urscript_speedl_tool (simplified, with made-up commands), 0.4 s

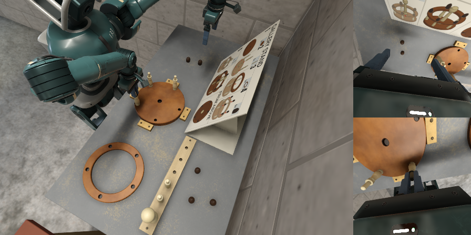R -171 705 522, -1 100 0, -43 0 -90, 10. L 165 571 760, -1 100 0, -44 0 -90, 110. Base. Camera 820, 2 87 49, 100 -2 0

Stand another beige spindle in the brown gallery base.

right: speedl(in_tool([0.000, 0.000, 0.000, -0.01, 0.00, 0.00]), a=5)
right: rq_move(197)
left: speedl(in_tool([0.000, 0.000, 0.000, 0.00, 0.00, 0.00]), a=5)
left: rq_move(0)
set_base([0.000, 0.000, 0.000])
